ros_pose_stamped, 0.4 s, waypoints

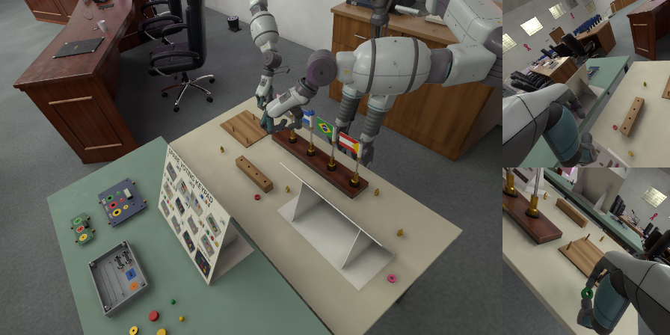R 412 -319 39, 1 -1 -100, 96 27 0, 10, tips 24 36 133, 27 78 135, 9 55 81. L 717 222 375, 0 -1 -100, -88 48 -1, 19, tips 24 -30 133, 26 -86 135, 9 -54 93. Base. Camera 1160 815 1017, -31 -61 -73, -80 58 -14
right_pose: {position: {x: 0.4120, y: -0.3195, z: 0.0390}, orientation: {x: 0.603, y: 0.798, z: -0.001, w: 0.004}}
right_gripper: {position: 0.0101}
right_thumb: {thumb_x: 0.0242, thumb_y: 0.0359, thumb_z: 0.1329}
right_index: {index_x: 0.0268, index_y: 0.0779, index_z: 0.1349}
right_middle: {middle_x: 0.0089, middle_y: 0.0547, middle_z: 0.0811}
left_pose: {position: {x: 0.7166, y: 0.2217, z: 0.3751}, orientation: {x: 0.510, y: -0.860, z: 0.005, w: 0.001}}
left_gripper: {position: 0.0192}
left_thumb: {thumb_x: 0.0243, thumb_y: -0.0304, thumb_z: 0.1331}
left_index: {index_x: 0.0255, index_y: -0.0858, index_z: 0.1351}
left_middle: {middle_x: 0.0089, middle_y: -0.0543, middle_z: 0.0927}
base: {forward: 0.0000, left: 0.0000, turn_left: 0.000}

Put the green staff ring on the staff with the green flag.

right_pose: {position: {x: 0.4265, y: -0.2928, z: 0.1816}, orientation: {x: 0.596, y: 0.803, z: -0.003, w: 0.004}}
right_gripper: {position: 0.0057}
right_thumb: {thumb_x: 0.0249, thumb_y: 0.0384, thumb_z: 0.1314}
right_index: {index_x: 0.0272, index_y: 0.0750, index_z: 0.1339}
right_middle: {middle_x: 0.0088, middle_y: 0.0543, middle_z: 0.0818}
left_pose: {position: {x: 0.7162, y: 0.2217, z: 0.3752}, orientation: {x: 0.510, y: -0.860, z: 0.005, w: 0.001}}
left_gripper: {position: 0.0197}
left_thumb: {thumb_x: 0.0244, thumb_y: -0.0298, thumb_z: 0.1330}
left_index: {index_x: 0.0254, index_y: -0.0862, index_z: 0.1346}
left_middle: {middle_x: 0.0089, middle_y: -0.0543, middle_z: 0.0929}
base: {forward: 0.0001, left: 0.0001, turn_left: 0.000}
